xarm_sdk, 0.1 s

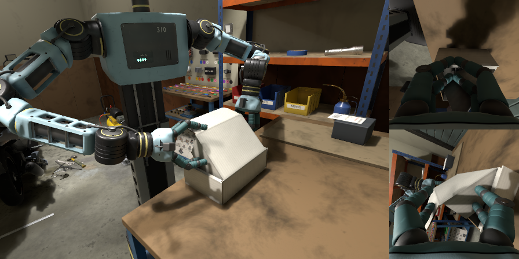R 439 -28 1002, 13 96 -24, 32 -27 -91, 74, tips 19 -45 131, 19 45 131, -19 45 131, -19 -47 131. L 373 199 948, 6 -25 -97, 97 24 0, 0, tips 18 7 130, 19 -6 131, -19 -9 130, -19 5 130. Base. Camera 867 -290 1257, -79 47 -39, 53 85 -6
right.set_servo_cartesian([438.9, -27.6, 1002.1, -104.8, -19.8, -2.6])
right.set_gripper_position(562)
right.move_thumb(18.7, -45.0, 131.2)
right.move_index(18.6, 45.1, 131.4)
right.move_middle(-18.6, 44.8, 131.5)
right.move_ring(-18.6, -47.0, 131.3)
left.set_servo_cartesian([372.6, 198.7, 948.4, -179.9, 14.9, 104.2])
left.set_gripper_position(0)
left.move_thumb(18.4, 6.7, 130.2)
left.move_index(18.6, -6.5, 130.6)
left.move_middle(-18.6, -8.7, 130.2)
left.move_ring(-18.6, 4.7, 129.9)
base.move(0.0, 0.0, 0.0)

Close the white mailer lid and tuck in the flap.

right.set_servo_cartesian([435.5, -28.9, 997.3, -103.9, -22.3, -2.8])
right.set_gripper_position(561)
right.move_thumb(18.7, -44.8, 131.2)
right.move_index(18.6, 44.8, 131.4)
right.move_middle(-18.6, 43.8, 131.5)
right.move_ring(-18.6, -42.3, 131.3)
left.set_servo_cartesian([371.5, 198.1, 945.6, -179.9, 15.0, 104.2])
left.move_thumb(18.4, 4.4, 129.0)
left.move_index(18.6, -3.1, 129.3)
left.move_middle(-18.6, -5.8, 129.4)
left.move_ring(-18.6, 3.3, 128.5)
base.move(-0.1, 0.1, 0.0)
